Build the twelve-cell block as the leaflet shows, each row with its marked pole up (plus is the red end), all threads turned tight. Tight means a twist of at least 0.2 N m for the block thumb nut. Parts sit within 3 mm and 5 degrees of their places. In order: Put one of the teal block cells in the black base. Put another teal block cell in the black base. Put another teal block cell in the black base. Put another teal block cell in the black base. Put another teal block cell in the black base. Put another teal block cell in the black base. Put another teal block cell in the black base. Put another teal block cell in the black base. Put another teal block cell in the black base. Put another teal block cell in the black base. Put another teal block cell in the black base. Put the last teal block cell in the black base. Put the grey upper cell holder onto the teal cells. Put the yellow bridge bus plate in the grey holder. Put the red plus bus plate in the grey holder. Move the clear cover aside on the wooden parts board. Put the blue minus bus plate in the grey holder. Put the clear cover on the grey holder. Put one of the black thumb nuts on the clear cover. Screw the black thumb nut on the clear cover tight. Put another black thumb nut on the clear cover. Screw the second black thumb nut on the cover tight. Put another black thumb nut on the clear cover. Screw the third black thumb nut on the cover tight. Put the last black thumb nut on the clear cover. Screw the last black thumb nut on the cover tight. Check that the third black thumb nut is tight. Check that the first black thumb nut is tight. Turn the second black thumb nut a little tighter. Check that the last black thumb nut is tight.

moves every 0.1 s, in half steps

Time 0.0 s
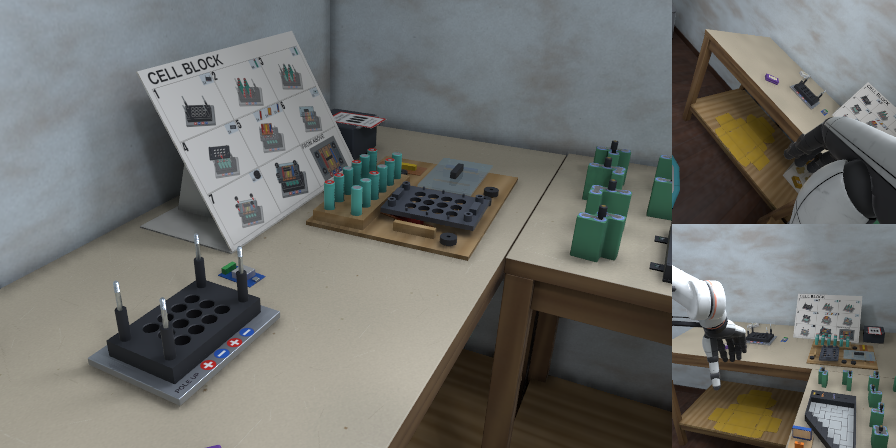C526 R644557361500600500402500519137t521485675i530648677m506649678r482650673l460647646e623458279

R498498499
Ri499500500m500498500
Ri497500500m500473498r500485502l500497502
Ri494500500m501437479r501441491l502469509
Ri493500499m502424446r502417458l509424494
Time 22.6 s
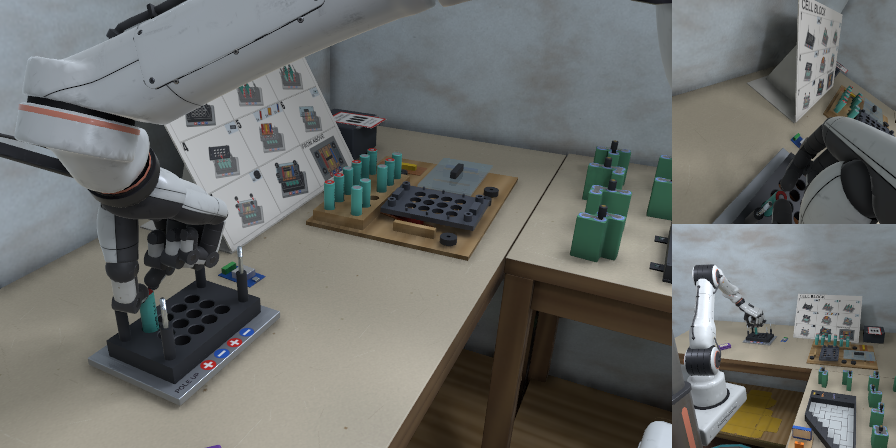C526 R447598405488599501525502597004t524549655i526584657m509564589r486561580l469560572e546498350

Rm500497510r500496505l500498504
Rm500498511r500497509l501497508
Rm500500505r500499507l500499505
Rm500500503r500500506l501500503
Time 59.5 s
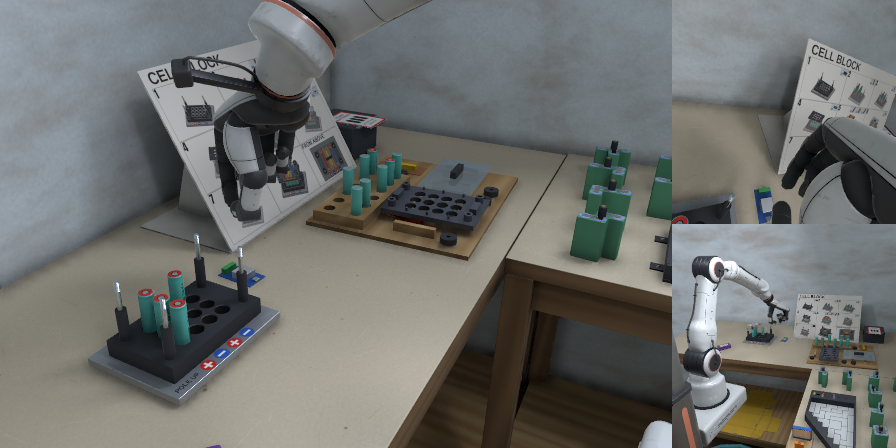C526 R470587441489599496465500594007t524546655i525587657m509562605r486557594l470556584e571487355

R564502591
R564500591502502500500
R564502589
R564502589
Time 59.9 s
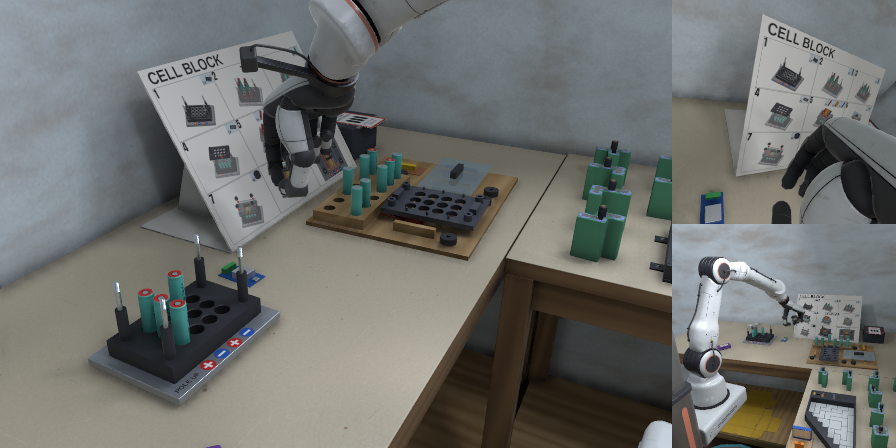C526 R483588461489599496465500594007t524546655i525587657m509562605r486557594l470556584e572488361

R564502591
R564500591502502500500
R564502589
R564500587
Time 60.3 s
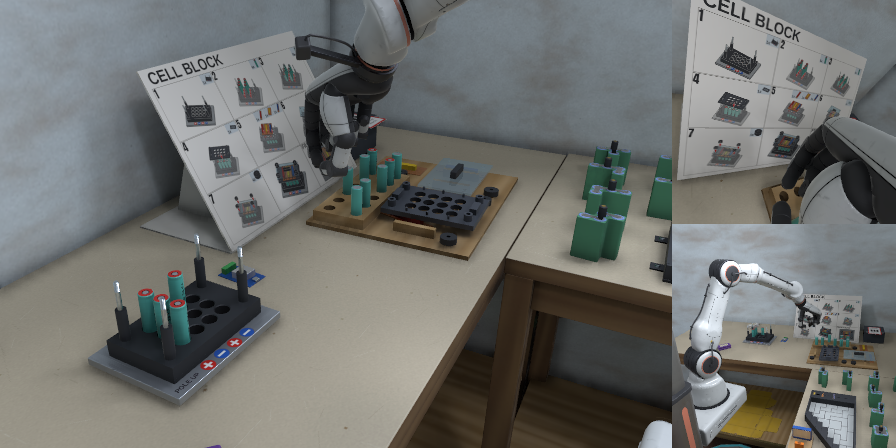C526 R497589481489599496466500594007t524546655i525587657m509562605r486557594l470556584e573491370

R562500586500502500500
R562500588
R564502589502502500500
R564502587
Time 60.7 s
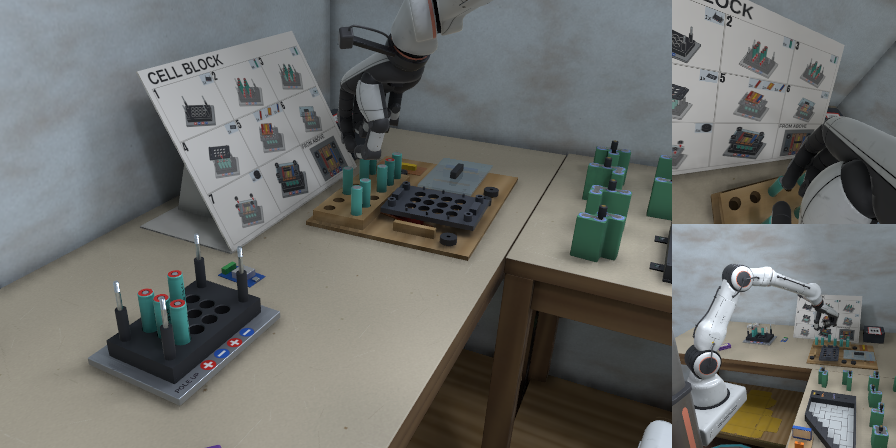C526 R511589500489599495466501594007t524546655i525587657m509562605r486557594l470556584e574496381

R564502589502502500500
R560508584
R557518580
R544528561
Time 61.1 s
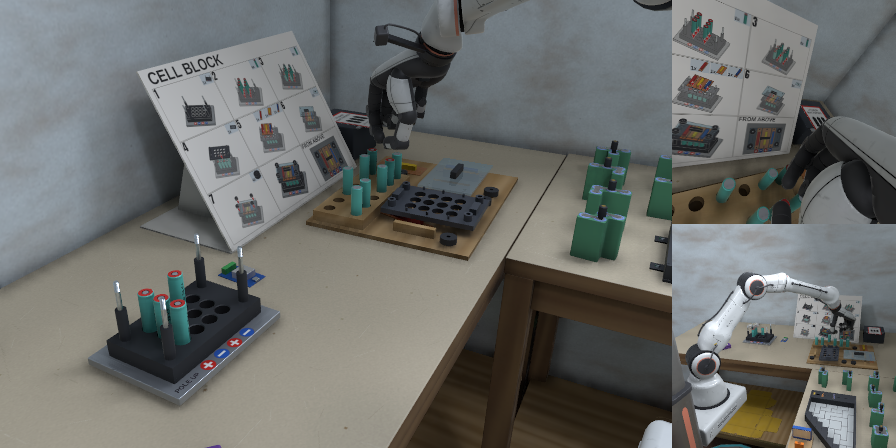C526 R523593519489599495467501594007t524546655i525587657m509562605r486557594l470556584e576505394

R526534534
R509526511
hold
R500498496
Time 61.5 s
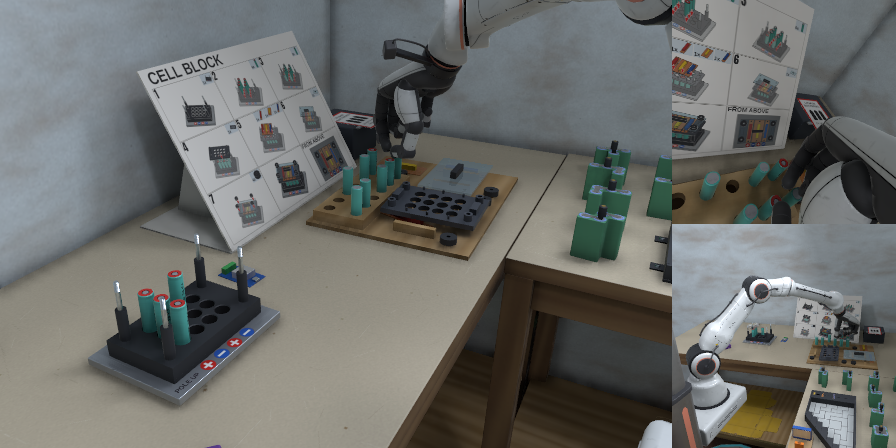C526 R525597522488599496467500594007t524546655i525587657m509562605r486557594l470556584e577508399

hold
hold
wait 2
R498496496
hold
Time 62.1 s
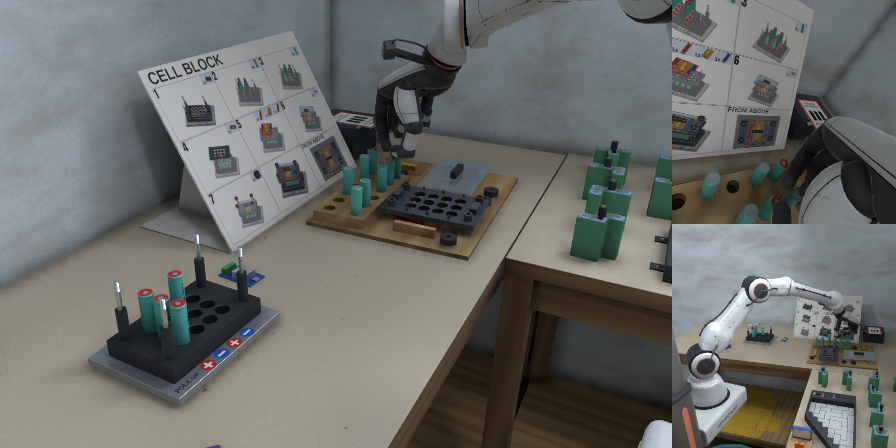C526 R525597522488599496467500594007t524546655i525587657m509562605r486557594l470556584e577508398

R498498496
hold
hold
R500510496
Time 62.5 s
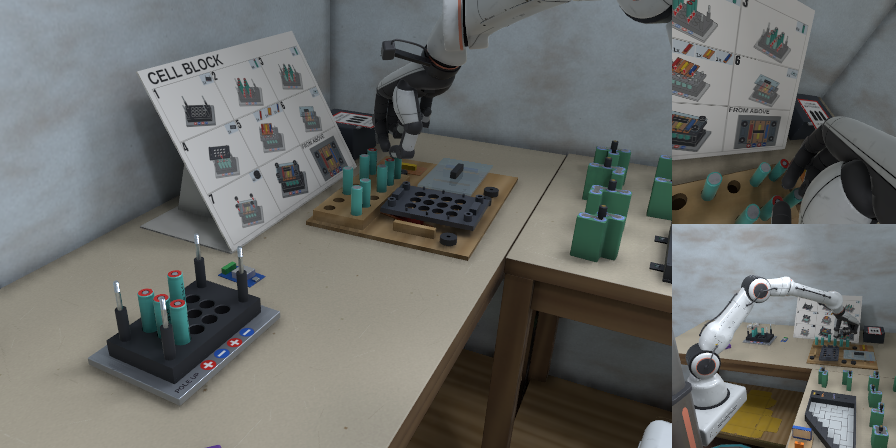C526 R525598522488599496467500594007t524546655i525587657m509562605r486557594l470556584e577508398

R500520494500502500500
R500518496
hold
hold
hold
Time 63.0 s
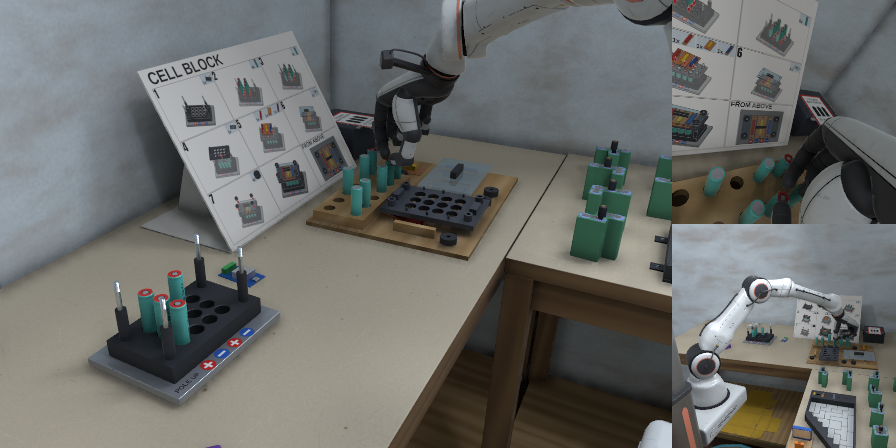C526 R525601521488599496468500595007t524546655i525587657m509562605r486557594l470556584e576508399

hold
hold
hold
R502498498
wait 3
Rt501505500i501494499
hold
Rt500504500i500494500
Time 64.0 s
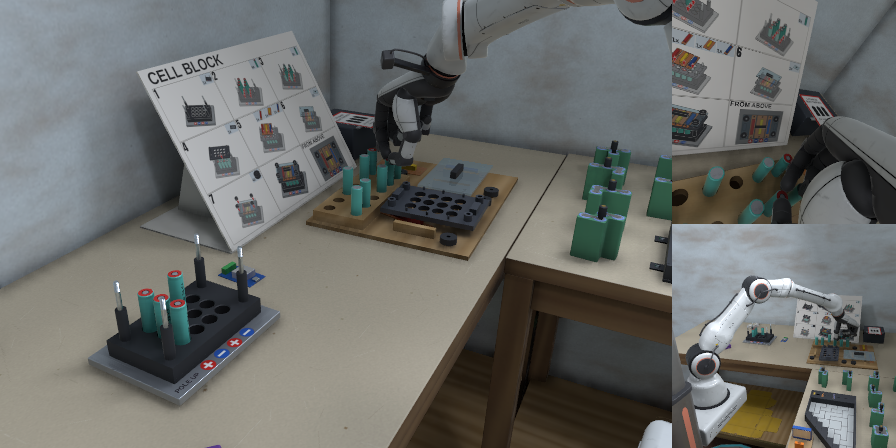C526 R525601521488599496468500595001t525550655i526583657m509562605r486557594l470556584e576508399

Rt500498500i499500500
Rt500501498i500497498m500500499r500500499
Rt500504498i501495497m500500496r500500496l500500497
Rt501508497i502492496m500500495l501500496
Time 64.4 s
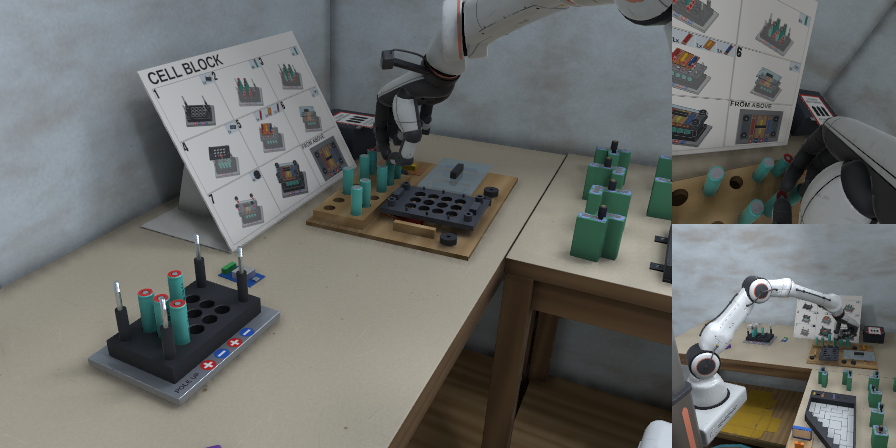C526 R525601521488599496468500595001t524549654i526582656m509562602r486557591l470556582e576508399

Rm500500495r500500496l501501496
Rm500500495r500500496l501501496
Rm500500496r500501496
Rm500500496r500501496l500501497
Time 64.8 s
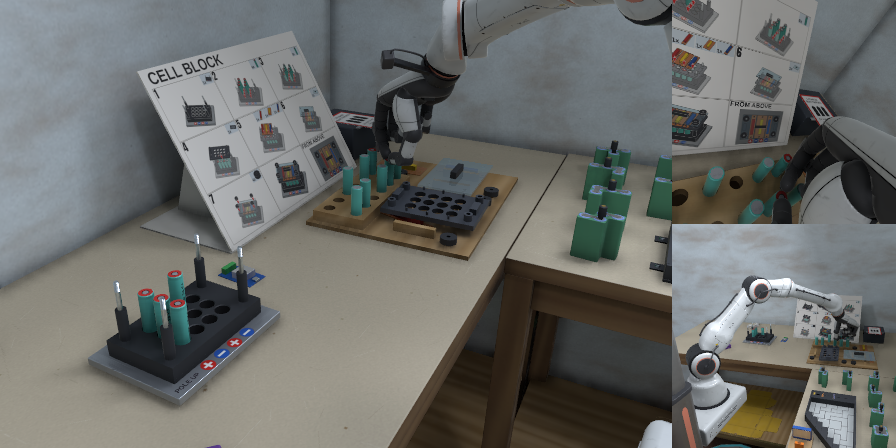C526 R525601521488599496468500595001t524550654i526582657m509562596r486557586l470557578e576508399

Rm500500496r500501496l500501497
Rm500500496r500501496l500501497
R500486498m500500496r500501496l500501497
R500470498
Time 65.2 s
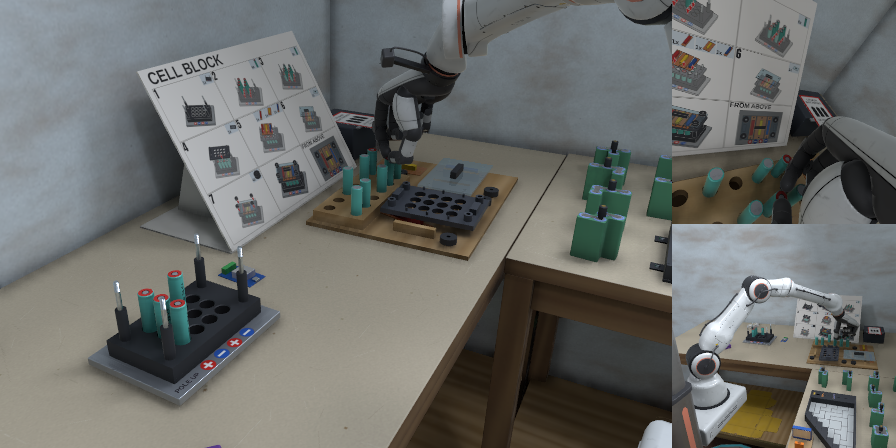C526 R525599521488599496468500595001t524550655i526582657m509562591r486558581l469558574e576508398

R498446494m500502498r499502498l500501498
R497424490
R488414475
R473416454m500501499r500502499
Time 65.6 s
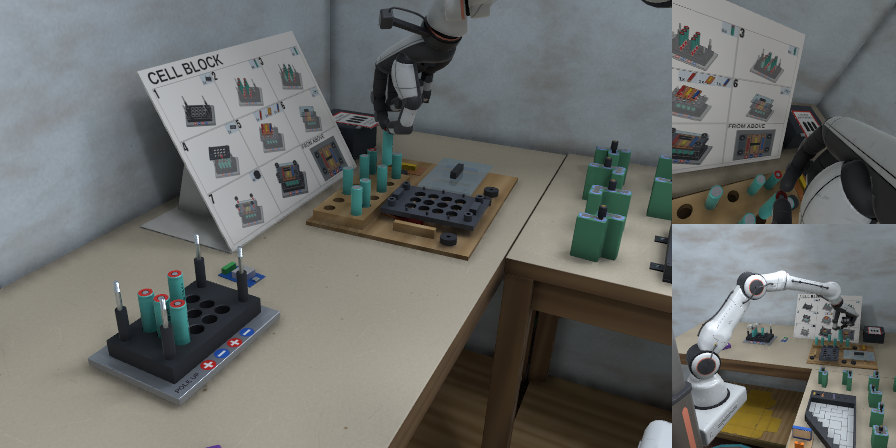C526 R523584518488599496468500595002t524550655i526582657m509564590r486560580l469559572e577504394

R458436433500498498500
R448462414
R444488406
R442500404
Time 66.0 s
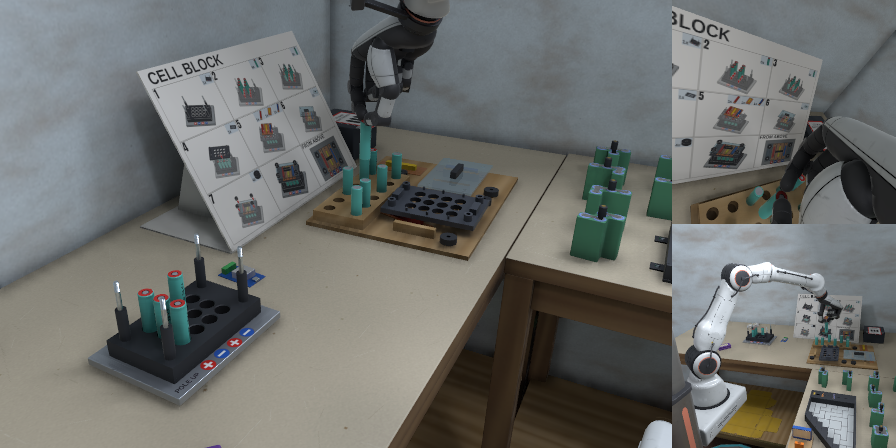C526 R512577500489599497468499595003t524550655i526582657m509564589r486561579l469559572e576495381

R442504404498498500500
R442504404
R442504404
R442504404498498500500
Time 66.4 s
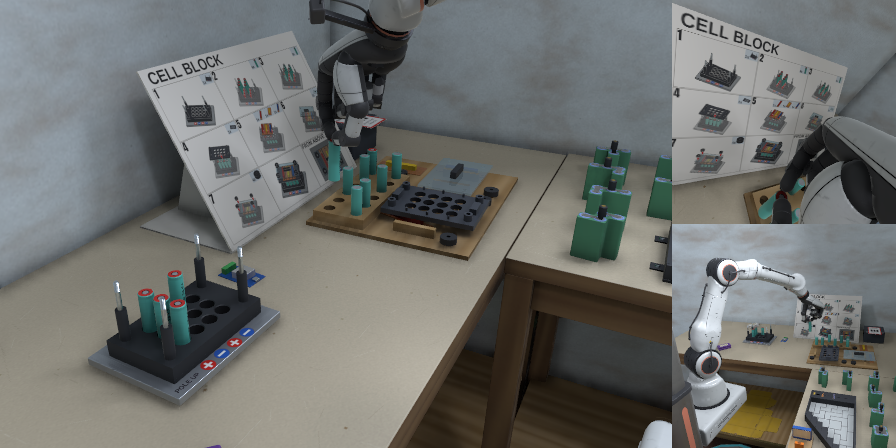C526 R500578482489599497467499594003t524550655i526582657m509564589r486561579l469559572e576490368

R442506404
R442504404
R442504404
R442504406498498500500
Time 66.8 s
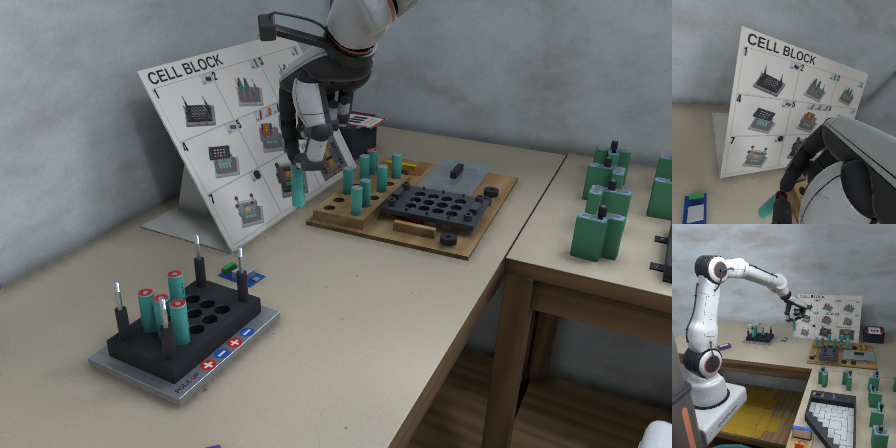C526 R487580461489599497467499594003t524550655i526582657m509564589r486561579l469559572e576487359

R442506406
R442504406498498502500
R442506404
R442504406498498500500
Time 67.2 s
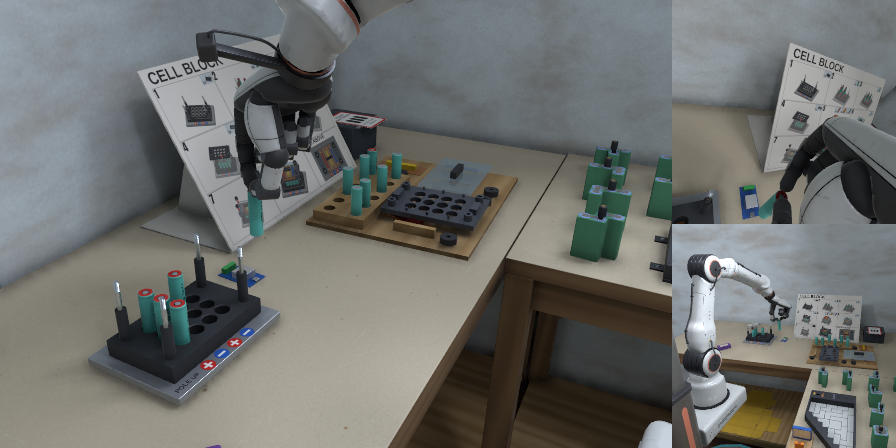C526 R473581437489599497466499594003t524550655i526582657m509564589r486561579l469559572e576486352

R442506404
R442508406
R448518414498498502500
R457530427t502508497i501493497
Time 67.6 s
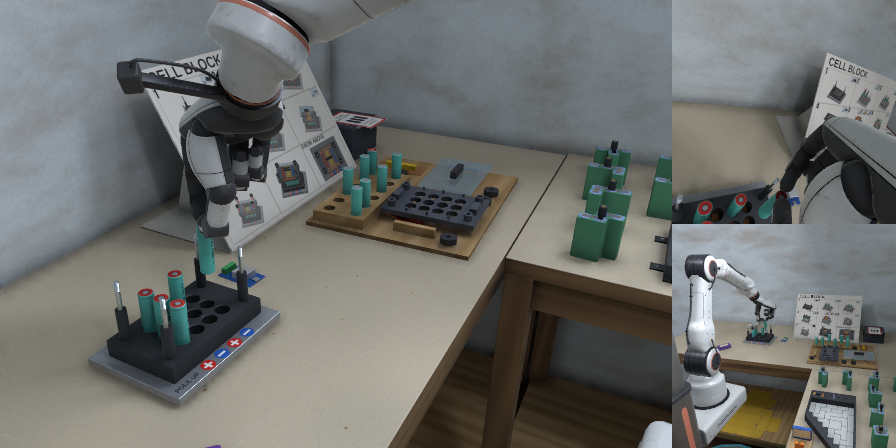C526 R461584418489599497465499594003t524550655i526582657m509564589r486561579l469559572e573486349

R471538448
R486540475
R498532496
hold
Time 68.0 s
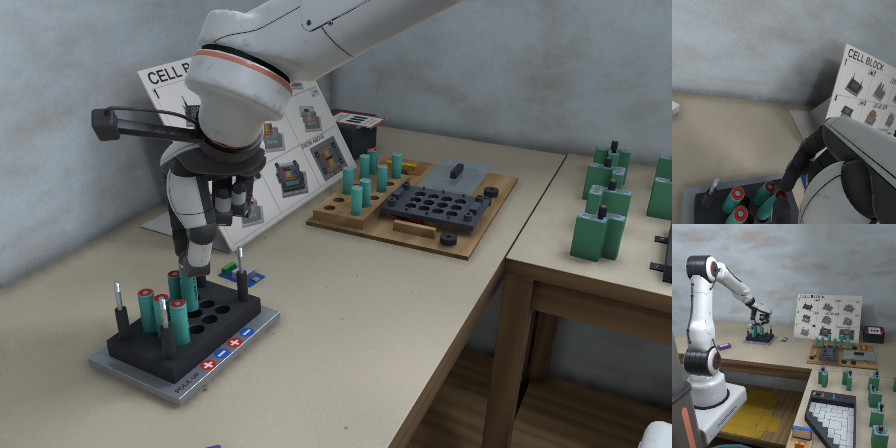C526 R457592413489599496465500594002t525550655i526582657m509564589r486561579l469559572e569487349

hold
hold
hold
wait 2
R504500502
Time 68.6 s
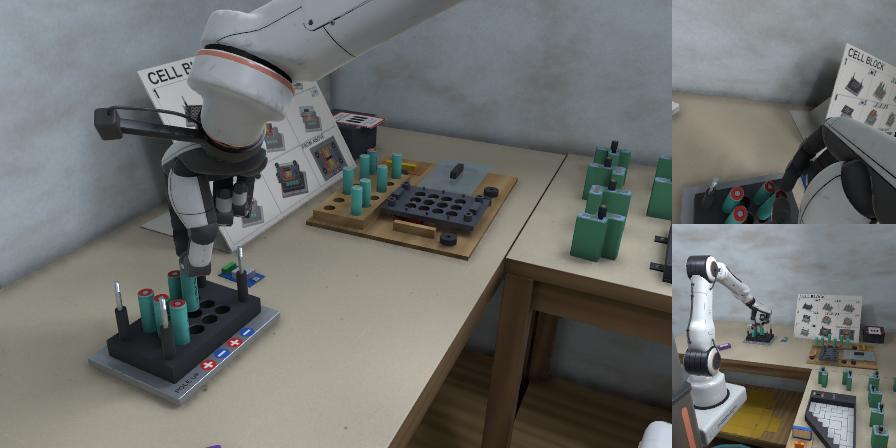C526 R457592413489599496465500594002t525550655i526582657m509564589r486561579l469559572e569487349

hold
hold
hold
R502500498502500498500
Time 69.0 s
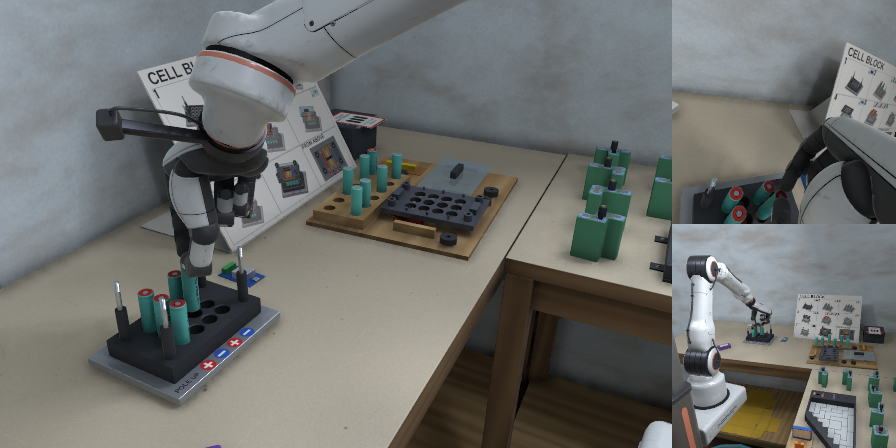C526 R458592413489599496465500594002t525550655i526582657m509564589r486561579l469559572e569487349

R502502498504500498500
R502506498506500498500
R504508498
R502510498
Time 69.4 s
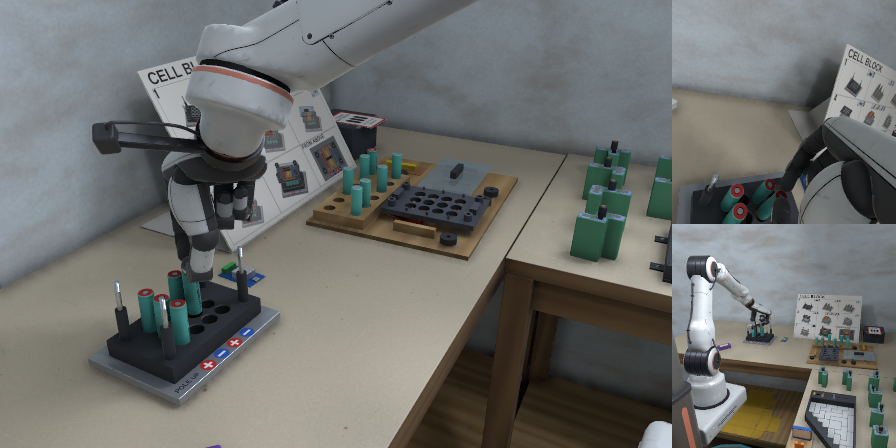C526 R458594413490599499465497594002t525550655i526582657m509564589r486561579l469559572e568487349

R502510500
R502510500
R502508500
R502508500
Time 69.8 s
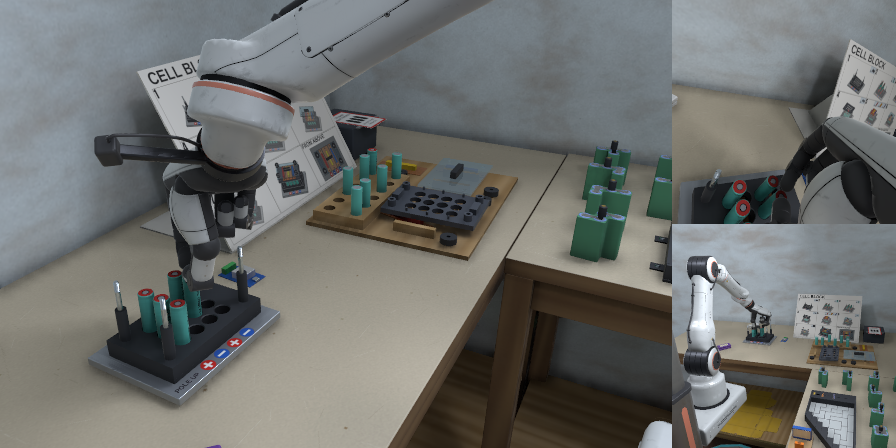C526 R458596413490599499465497594002t525550655i526582657m509564589r486561579l469559572e567488350

R502508500
R502506500
hold
hold
Rt500506497
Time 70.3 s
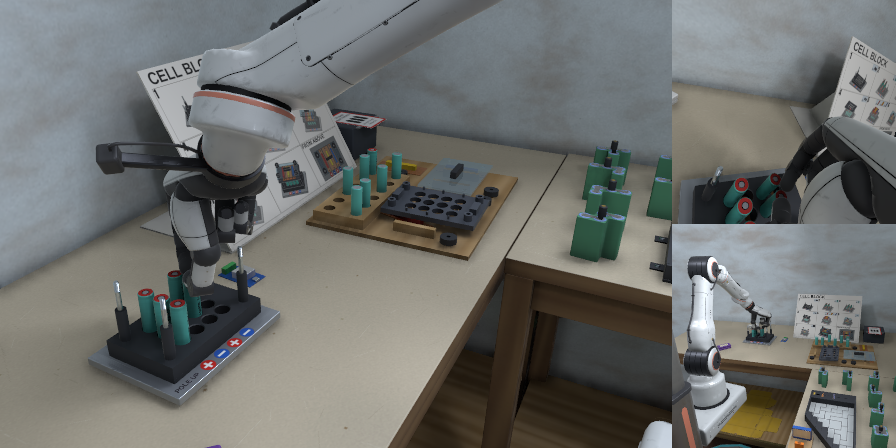C526 R458598413490599499465497594002t525550655i526582657m509564589r486561579l469559572e566488350

Rt500502499i500497499
Rt500499500i500501500
hold
Rt500498500i500503500
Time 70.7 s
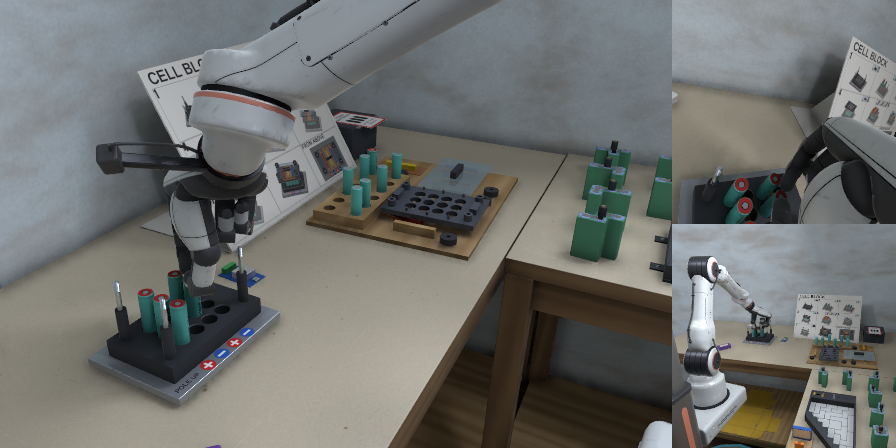C526 R458598413490599499465497594003t525550655i526583657m509564589r486561579l469559572e566488350

Rt500497500i500504500m500499505r500498503l501498503
Rt499498500i499503500m500498510r500499505l500498505
Rm500497511r500496507l501496506
Rm500499509r500498508l501498507
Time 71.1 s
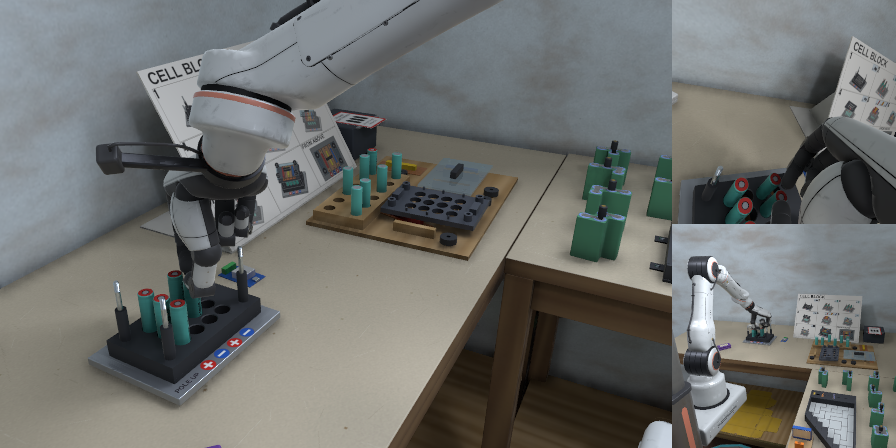C526 R458598413490599499465497594006t525547655i525587657m509562598r486558585l469556577e566488350

Ri500500499m500500503r500499506l501500505
R502496498m500500503r500501505l500501504
R504482500m500500503r500500503l501500503
R506464504r500500503
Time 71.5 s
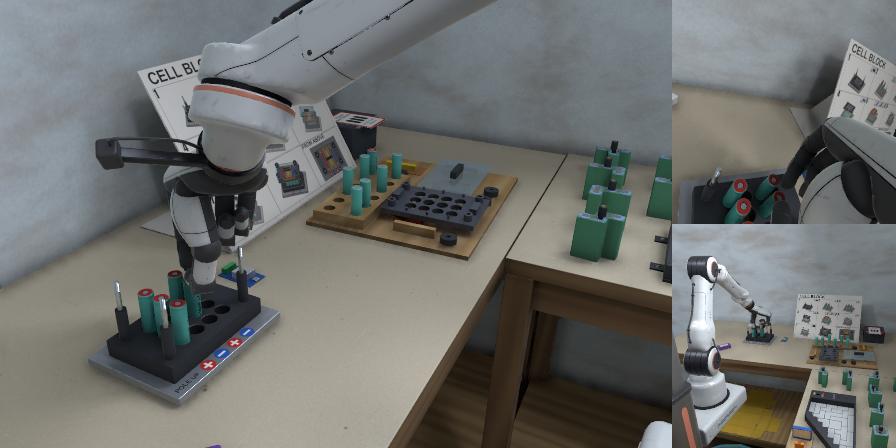C526 R458596413490599499465497594006t524547655i525587656m509561604r486557592l470556584e567488350

R514452525
R525450550498502500500l500500501
R537462573498504500500
R544480585500504500500
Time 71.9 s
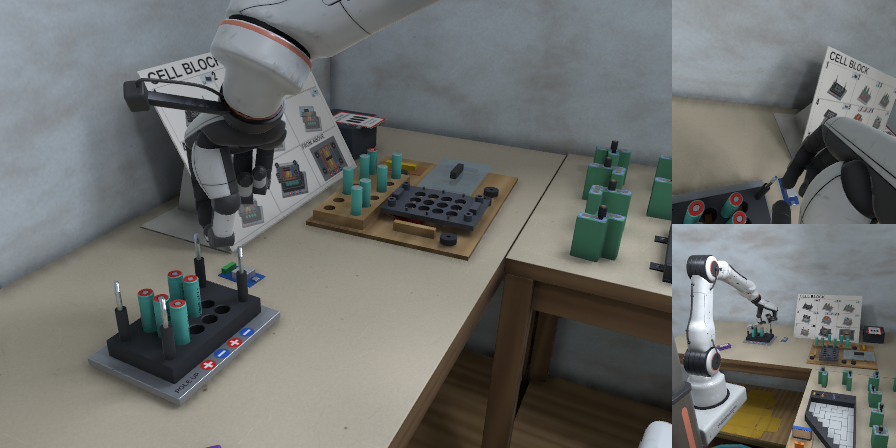C526 R463588422490599498466498594006t524547655i525587656m509561605r486558594l470555585e571487350

R550492596500504500500
R550500596500506502500
R550500596500506502500
R550500594502506500500
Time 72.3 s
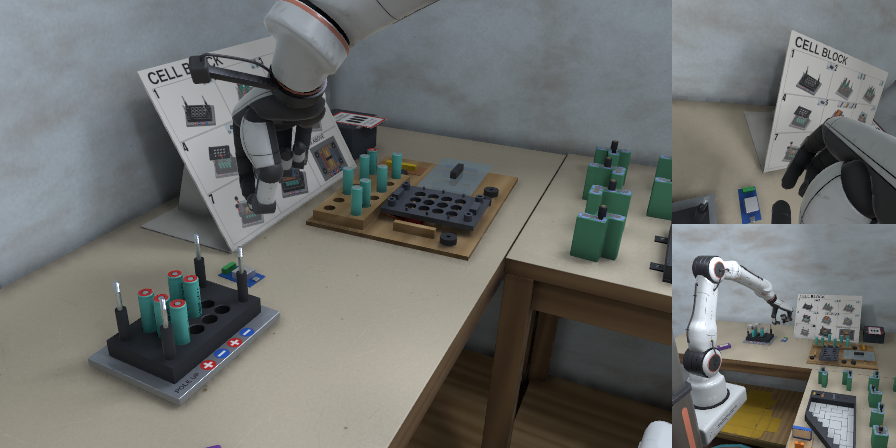C526 R474587446489599497470499595006t524547655i525587656m509561605r486558594l470555585e572487356

R550502594502506500500
R548502593502504500500
R548502593502504500500
R548500593502506500500
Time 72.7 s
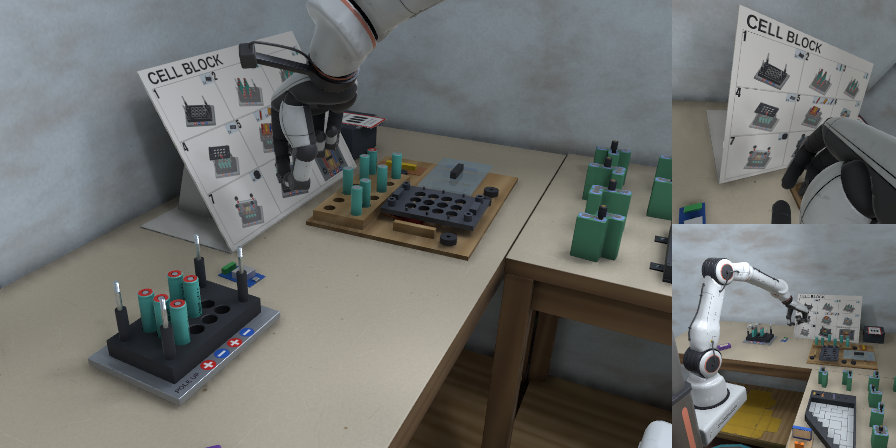C526 R485588467489599498473499596006t524547655i525587656m509561605r486558594l470555585e571490364

R550500594502506500500
R550502594502506500500
R550502596502506500500
R548502595502506500500
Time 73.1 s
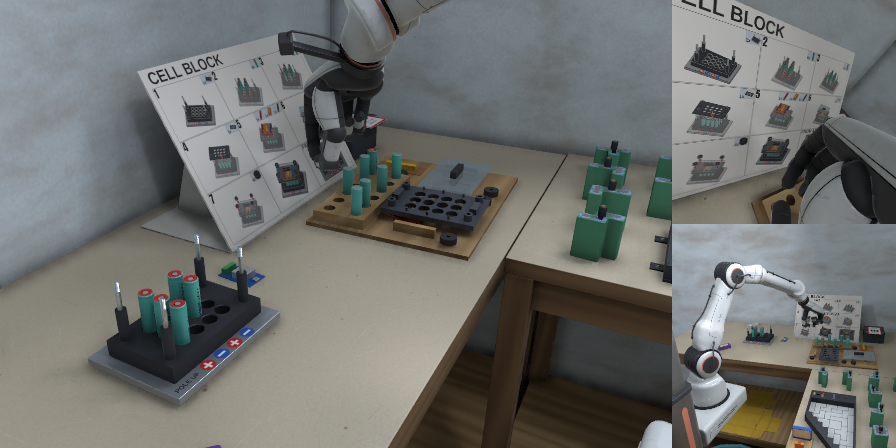C526 R495589488489599498476500597006t524547655i525587656m509561605r486558594l470555585e569494374

R548500593502506500500
R548500591
R548500593502504502500
R548502593500506502500
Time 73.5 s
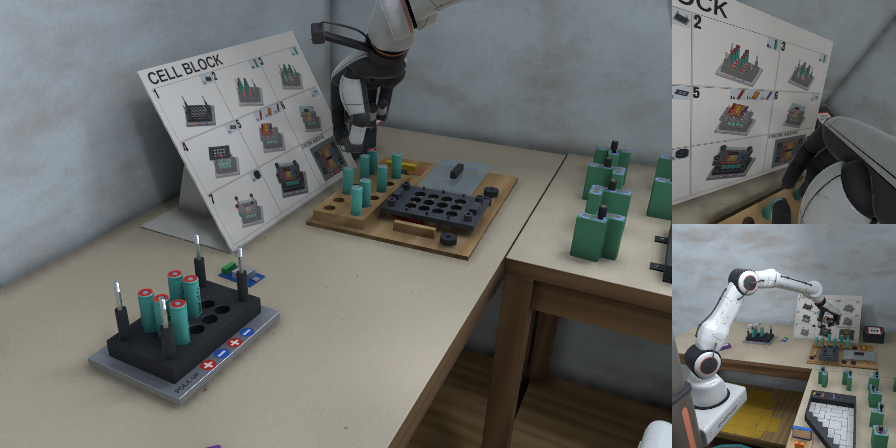C526 R505589509488599497479500598006t524547655i525587656m509561605r486558594l470555585e569501387

R550502594502506500500
R548504591502506500500
R544512585502506500500
R539522581
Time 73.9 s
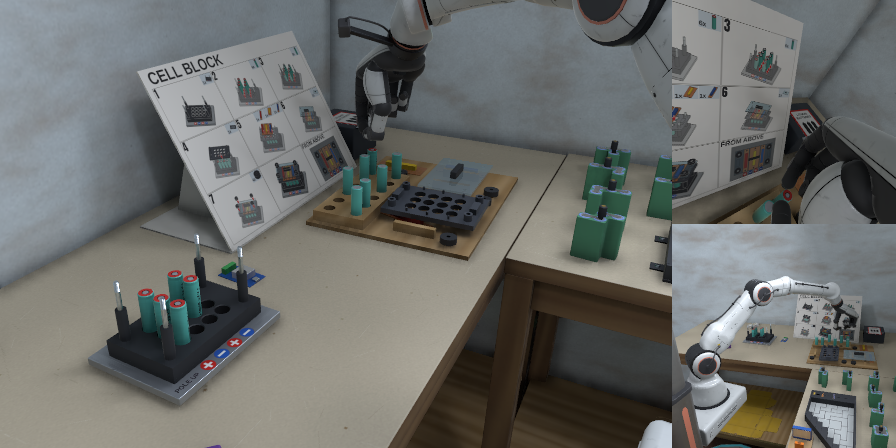C526 R515592529489599497483501599006t524547655i525587656m509561605r486558594l470555585e570513401

R526530554502504500500
R514532525
R504520506
hold
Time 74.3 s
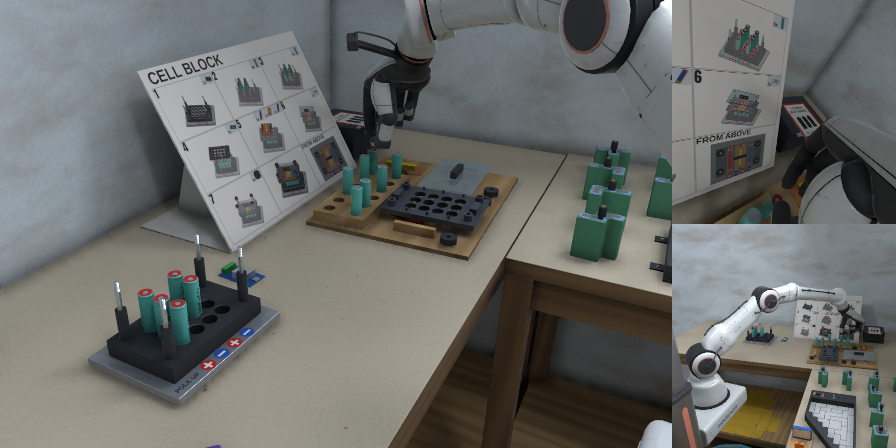C526 R518598535488599497484501599006t524547655i525587656m509561605r486558594l470555585e570521408

hold
R498496496502500500500
hold
R500498498
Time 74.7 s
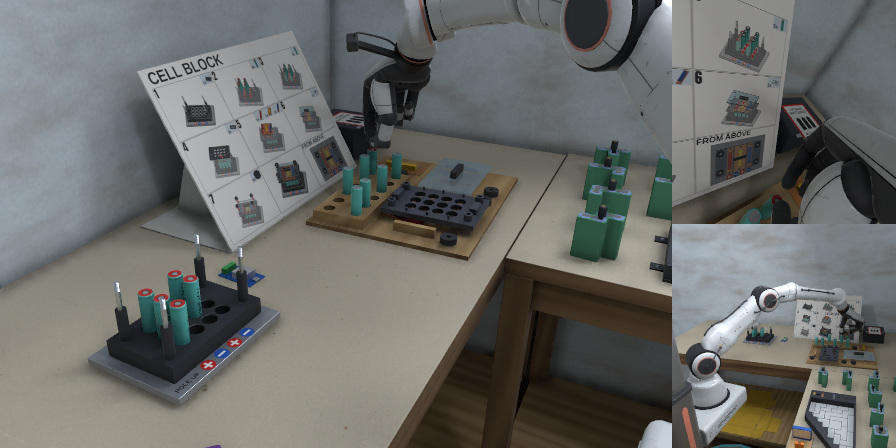C526 R518597535488599498484500599006t524547655i525587656m509561605r486558594l470555585e570520407

R500510498
R498522498
R498518498
R500504498
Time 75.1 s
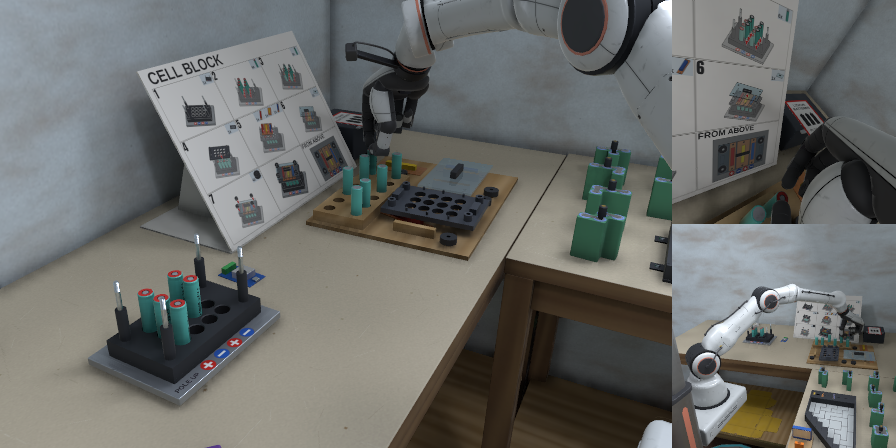C526 R518601535488599498484500599006t524547655i525587656m509561605r486558594l470555585e570521408

hold
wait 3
R498496496
hold
R498496496
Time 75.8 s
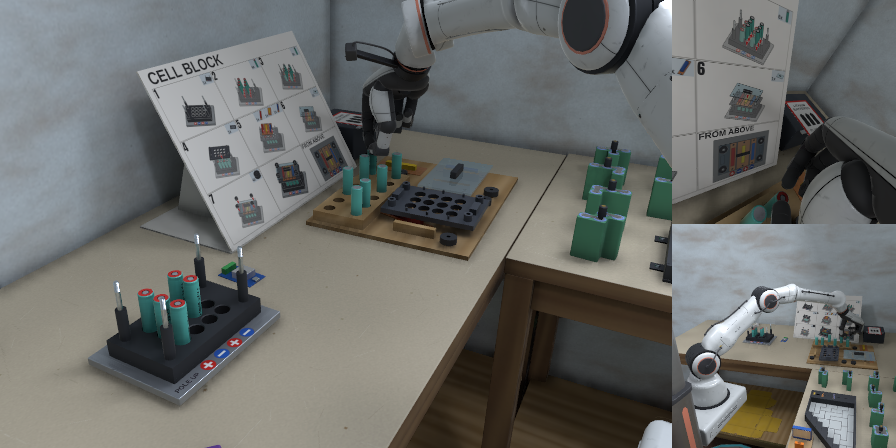C526 R518601535488599498485500599006t524547655i525587656m509561605r486558594l470555585e570521408

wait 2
Rt500502500i500499500
Rt500505500i500495500
hold
Rt500504500i501495500
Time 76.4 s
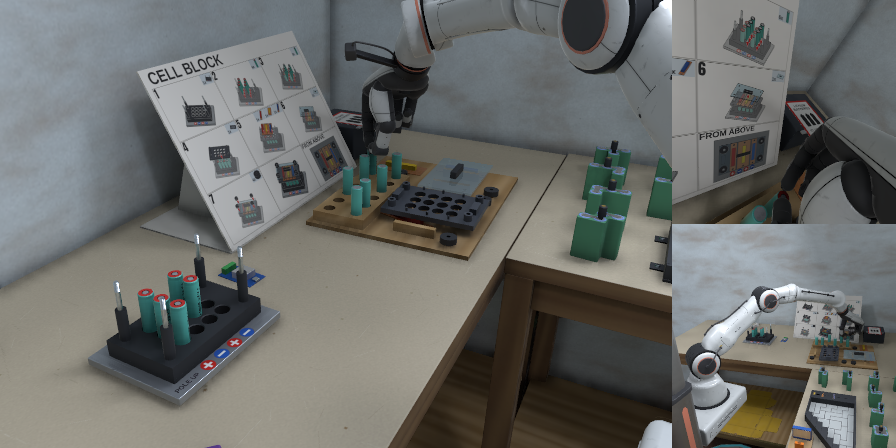C526 R518601535488599498484500599001t524551655i525584657m509561605r486558594l470555585e570521408

Rt500499499i500499499
Rt500502498i500497498m500500499r500500498l500500498
Rt501505497i501494497m500500495r500500496l501500496
Rt501507497i501494497r500500496l501501496
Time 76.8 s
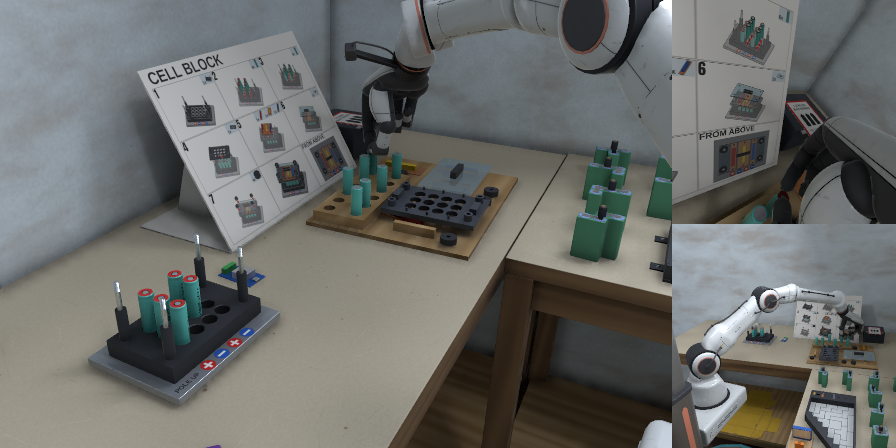C526 R518601535488599498484500599001t524550655i525583656m509562603r486558592l470555583e570521408

Rt501508497i501493497m500500495r500500496l501501496
Rm500500496r500500496l501501496
Rm500500496r500500496
Rm500500496r500501496l500501497
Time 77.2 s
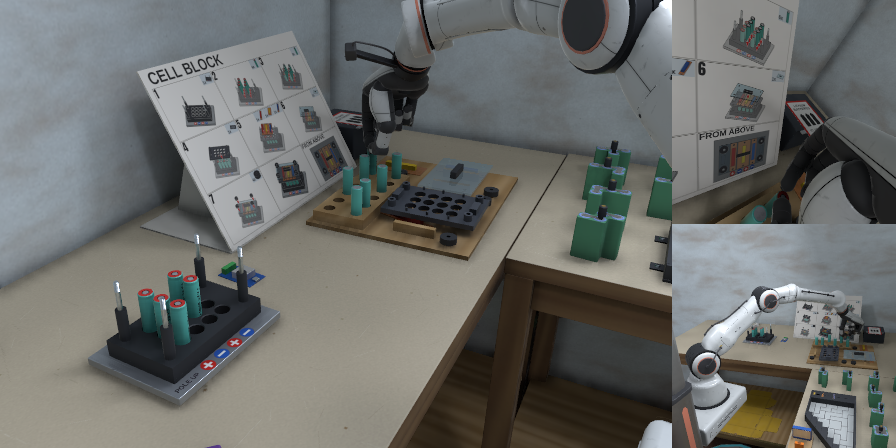C526 R518601535488599498484500599001t525550655i525583657m509562597r486557586l470557578e570521408

Rm500500496r499501496l500501497
Rm500500496r499501496l500501497
R500484496m500501496r499501496l500501497
R500464496
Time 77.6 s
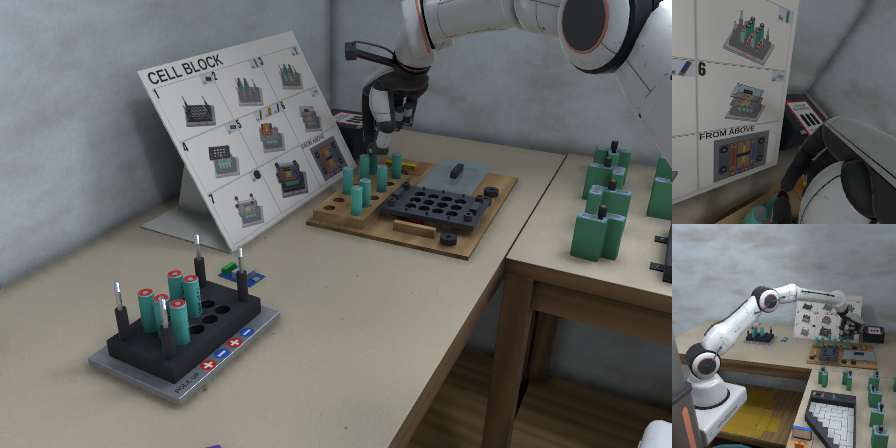C526 R518600535488599498484500599001t525550655i525583657m509562591r486558582l469558574e570521407

R500438498m500502498r500502498l500501498
R500422496
R495410484
R488406467
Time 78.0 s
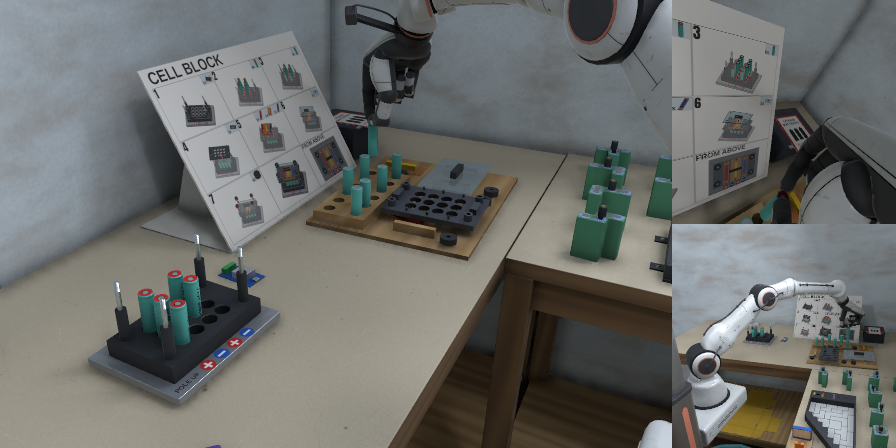C526 R517585534488599498485500599002t525550655i525583657m509564589r486560580l469559572e570518405

R476416444500500500500
R467440422
R462468407
R459488401498502500500
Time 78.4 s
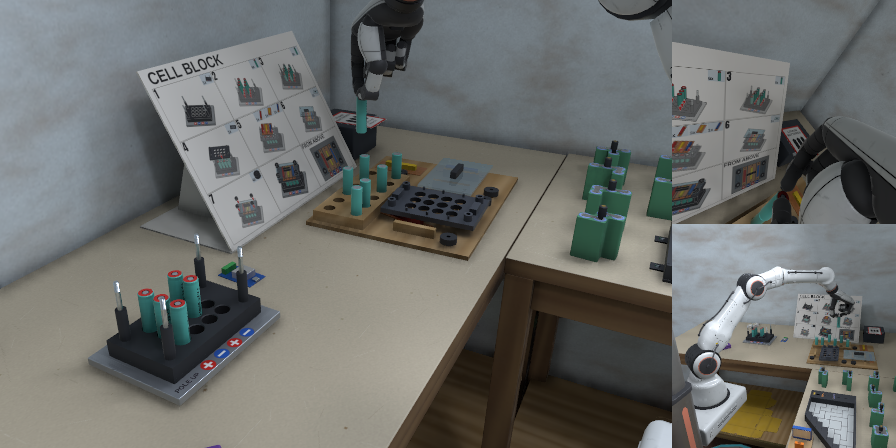C526 R510571519488599499485499599002t525550655i525583657m509564589r486560580l469559572e570505392

R457498399
R455500399
R457500397
R457500399498502498500
